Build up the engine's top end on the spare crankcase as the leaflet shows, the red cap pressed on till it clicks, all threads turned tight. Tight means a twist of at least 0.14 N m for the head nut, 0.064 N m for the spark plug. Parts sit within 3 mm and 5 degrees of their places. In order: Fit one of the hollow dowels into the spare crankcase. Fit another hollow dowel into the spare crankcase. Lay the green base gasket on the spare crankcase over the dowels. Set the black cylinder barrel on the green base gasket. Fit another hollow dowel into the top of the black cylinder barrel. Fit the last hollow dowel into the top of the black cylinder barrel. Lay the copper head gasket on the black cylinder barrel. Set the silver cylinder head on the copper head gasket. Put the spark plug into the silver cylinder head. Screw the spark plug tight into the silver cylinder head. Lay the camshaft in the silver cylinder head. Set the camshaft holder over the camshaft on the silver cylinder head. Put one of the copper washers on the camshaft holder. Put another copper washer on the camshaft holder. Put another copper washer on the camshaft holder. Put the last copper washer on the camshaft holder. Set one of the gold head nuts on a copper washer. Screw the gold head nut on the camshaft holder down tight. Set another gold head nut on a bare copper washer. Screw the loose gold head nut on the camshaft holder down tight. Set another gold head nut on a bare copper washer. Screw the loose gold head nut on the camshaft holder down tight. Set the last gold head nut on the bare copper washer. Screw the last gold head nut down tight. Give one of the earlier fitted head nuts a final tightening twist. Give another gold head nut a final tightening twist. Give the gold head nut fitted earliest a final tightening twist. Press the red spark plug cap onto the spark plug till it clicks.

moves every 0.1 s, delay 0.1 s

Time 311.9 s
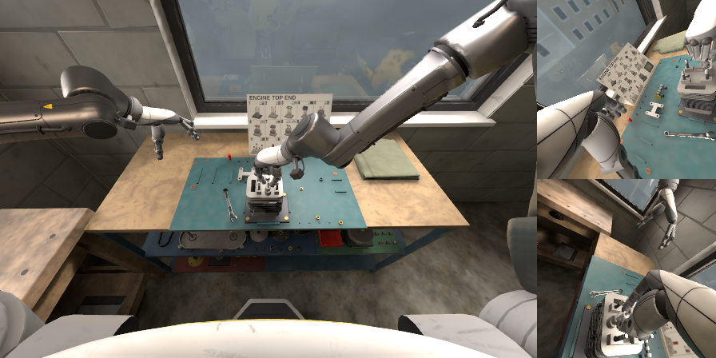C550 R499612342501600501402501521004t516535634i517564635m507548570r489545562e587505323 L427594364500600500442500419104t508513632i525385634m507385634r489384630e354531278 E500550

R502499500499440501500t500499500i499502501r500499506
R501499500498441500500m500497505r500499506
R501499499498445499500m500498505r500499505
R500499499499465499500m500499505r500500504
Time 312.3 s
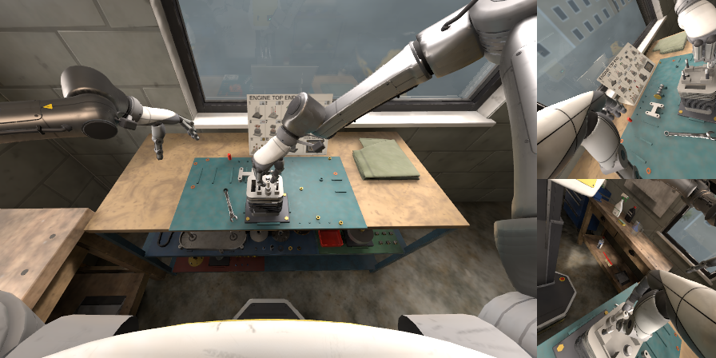C550 R499612342499600501421500439006t516534634i517567636m507546574r489544568e575510329 L427594364500600500442500419104t508513632i525385634m507385634r489384630e353531278 E500550

hold
R502499498499498500500m500500502
Rm500500502
R501499499500500500500m500501502
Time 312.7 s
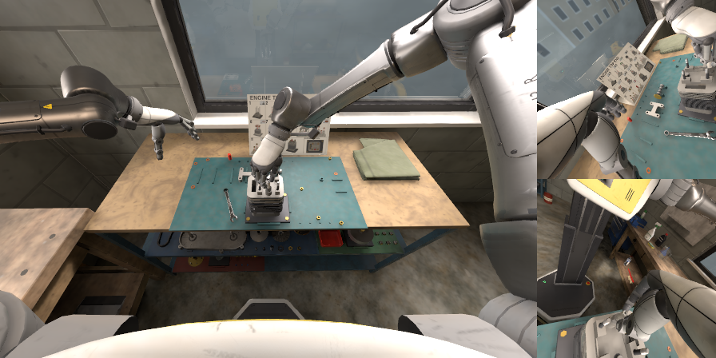C550 R499612342499600500435500424006t516534634i517567636m507546578r489544571e573511330 L428594364500600500442500419104t508513632i525385634m507385634r489384630e354530278 E500550

R500499499500498500500
R500499499500488500500m500501501
R500499498500477500500t500502500i500498500
R500499498500472499500t501505500i501494500m500500501
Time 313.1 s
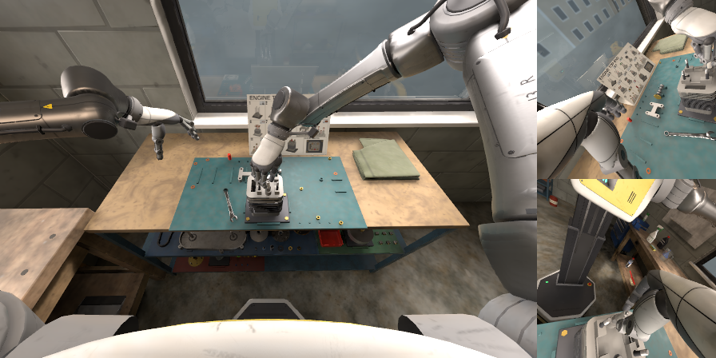C550 R499612342499600500445500417006t516534634i517567636m507547579r489544571e569512331 L428594364500600500442500419104t508513632i525385634m507385634r489384630e354531278 E500550

R500500498500476499500t501505500
R501500499500506500500t500503499i500497499
R502499499500539500500t501506498i501494498m500500498r500500499
R504499499500556500500t501510496i502491496m500500496r500500497
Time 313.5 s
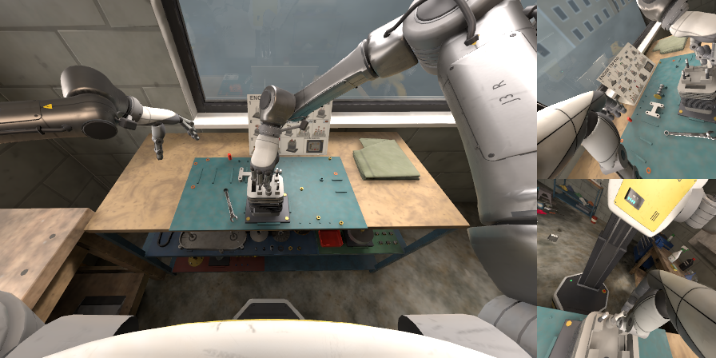C550 R499612342500600500452500412000t517538634i517562636m507547580r489544571e572512330 L428594364500600500442500419104t508513632i525385634m507385634r489384630e355531278 E500550

R504499498500560500500t501510497i502490497
R502498498501561501500t501510497m500500496r500500497
R501498498501560501500t500509497m500500497r500500497
R501498498500560501500t501510497m500500497r500500497
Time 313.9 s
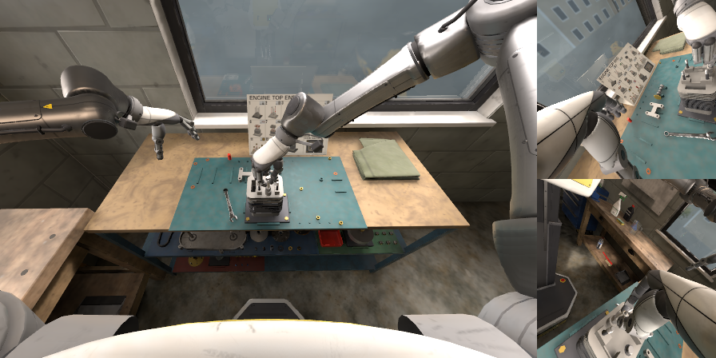C550 R499612342501600500402501479000t517539634i518561635m507547576r489544568e585506324 L428594364500600500442500419104t508513632i525385634m507385634r489384630e353530278 E500550

R501498498500560501500t501511497m500500497r500500497
R501498498501560500500
R501498497501560500500t501512497m500500497r500501497
R501499497501560500500e463495508
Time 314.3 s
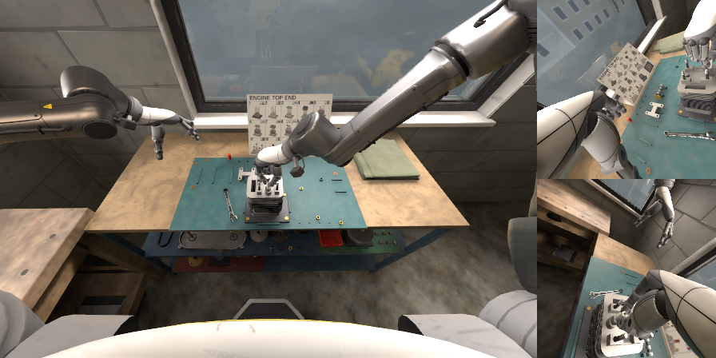C550 R499612342500600499421501562000t517539634i518560635m507547572r489544564e583503323 L427594364500600500442500419104t508513632i525385634m507385634r489384630e353531278 E500550

R500499497501560499500t501512496i501492497m500500497r500501497
R499499497501560499500t501510496m500501497r500501498e436490506
R499499497502552498500t501508498i501494498m500501498
R499498498502511498500t500503499i500498499m500500501r500500501
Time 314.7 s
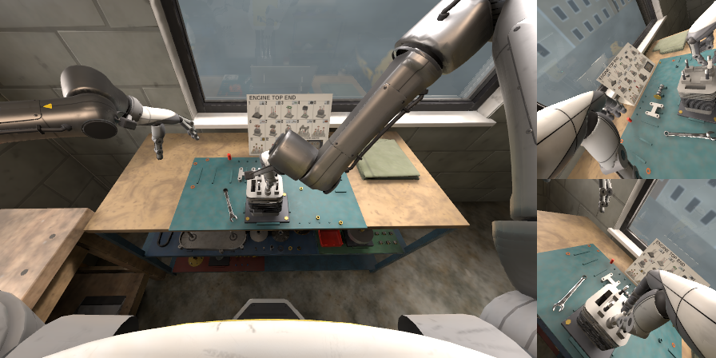C550 R499612342499600498496502600000t517539634i518560635m507548569r489545561e562500326 L427594364500600500442500419104t508513632i525385634m507385634r489384630e354530278 E500550

R499498499501468499500t500500501i501500500e530505499
R503499500500446500500t500499500i500501500e555509497
R505499500500441501500t500498500e557510494
R505500500500440501500i499502500e549510492
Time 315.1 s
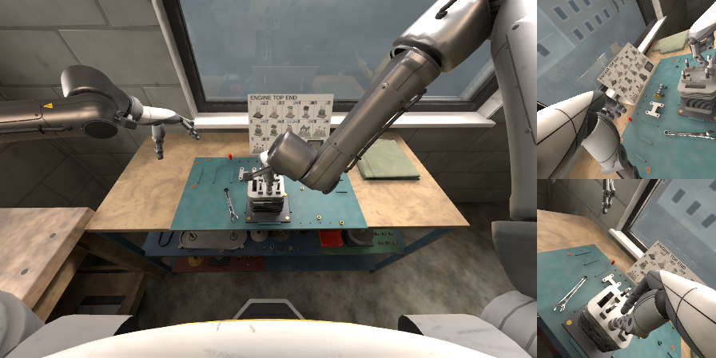C550 R499612342501600499454501589001t516537635i518561635m507547570r489545562e579502325 L428594364500600500442500419104t508513632i525385634m507385634r489384630e354531279 E500550

R502500499500440501500t500498500i500503500e535511494
R500499499500440501500t500497500i500504500
R500499499499440501500
R502499499499440501500i499503500m500498504r500499504
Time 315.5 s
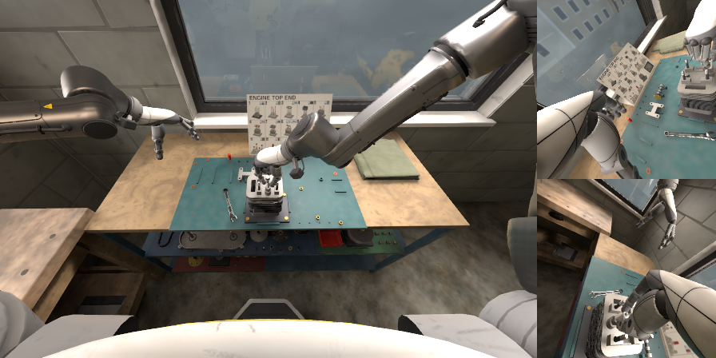C550 R498612342501600501402501521005t516534635i518565635m507547570r489545562e587505323 L427594364500600500442500419104t508513632i525385634m507385634r489384630e354531278 E500550

R502499499499440500500r500499506
R502499499499440500500i499501500m500498504r500499506
R501499499499441500500t500503500i499499500m499501507r500499506
R501499499499441499500t501506500i500496500
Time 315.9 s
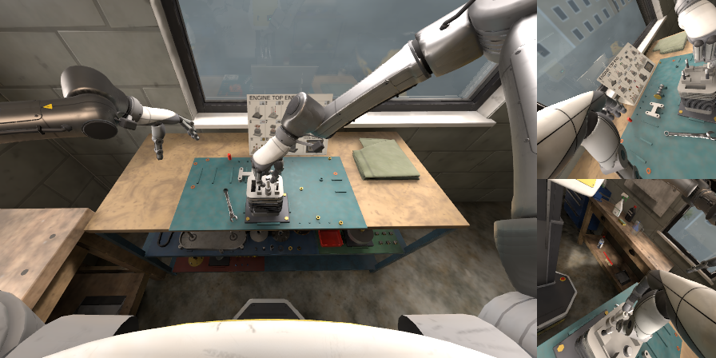C550 R499612342499600502421501438006t516534634i517567635m507545574r489544568e575510329 L428594364500600500442500419104t508513632i525385634m507385634r489384630e354531278 E500550

R501499499499449499500
R500499499499489499500t501504500i501496500
R501500499499532499500t500502499i500498499
R504499498499554499500t500505498i500495498m500500498r500500498
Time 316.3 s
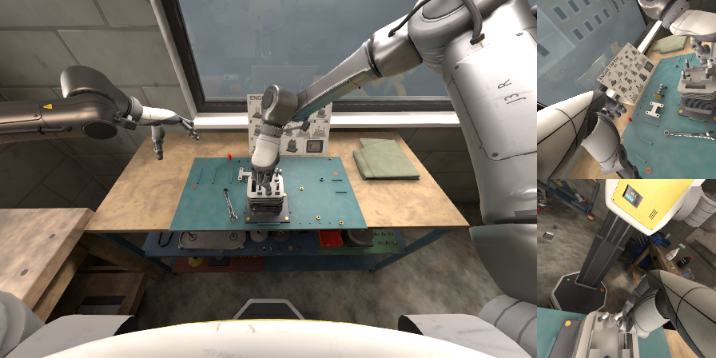C550 R499612342500600501451501413000t517539635i517563635m506547580r489543572e572512330 L428594364500600500442500419104t508513632i525385634m507385634r489384630e355530278 E500550

R504499498500560500500t501509497i501492497m501500496r500500497
R502498498501561501500t501510497i502491497r500500497
R501498498501560501500t501509497m500500497r500500497
R500498498500560501500t500509497i501491497m500500497r500500497
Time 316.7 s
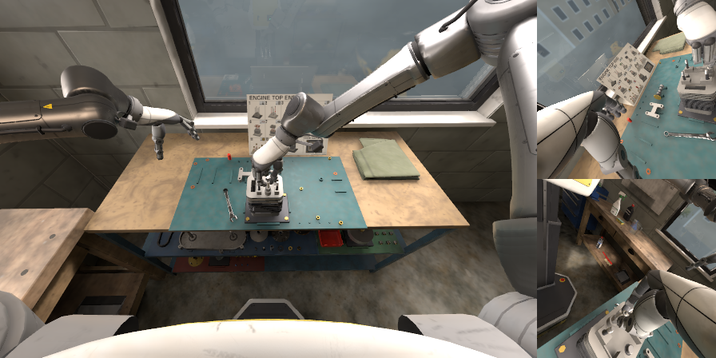C550 R499612342501600500402501480000t517540634i518562635m507547577r489543569e585506324 L428594364500600500442500419104t508513632i525385634m507385634r489384630e353530278 E500550

R501498498500560501500t501510497m500500497r500500497
R501498498501560501500t501511497m500500497r500500497
R501498497501560500500t501512496m500500497r500501497
R500498497501560500500t501512496m500500497r500501497e462495508
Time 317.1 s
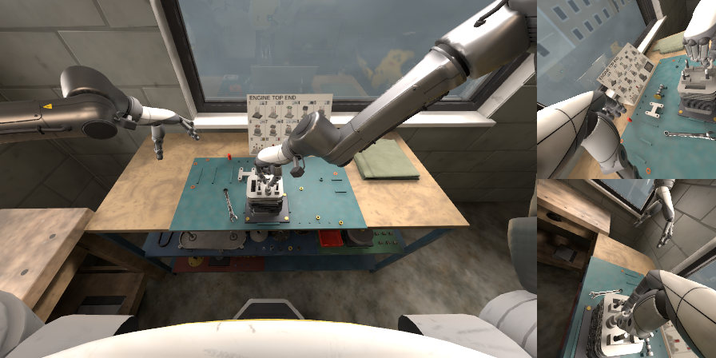C550 R499612342500600499422501562000t517539634i517560634m507547573r489543565e583503323 L427594364500600500442500419104t508513632i525385634m507385634r489384630e353531278 E500550

R500499497501560499500t501512496i501493498m500500497r500501497
R499499498501560499500t501511497m500500497e436490506
R499498498501551498500t501508497i501495498r500501499
R499498498502511498500t500503499i500498499m500500501r500500501
